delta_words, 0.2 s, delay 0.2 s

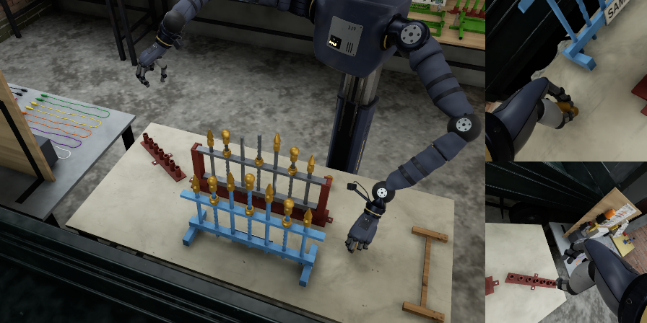R -324 828 1227, 0 100 0, -93 0 -38, 40, tips 15 19 124, 24 74 125, 6 74 125, -10 41 66, -22 40 59. L 366 1218 790, -3 100 -5, 62 6 78, 9, tips 15 -32 124, 23 -53 125, 6 -58 126, -10 -40 61, -21 -40 55. Base. Camera 1252, -1 71 70, 100 1 0

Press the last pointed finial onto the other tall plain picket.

R right 0 close 1t500500500i500500500m500500500r500500500l500500500 L left 18 up 53 away 7 tipaway 0 close 9t501486496i499505498m500510496r500499497l500499497 B500500500
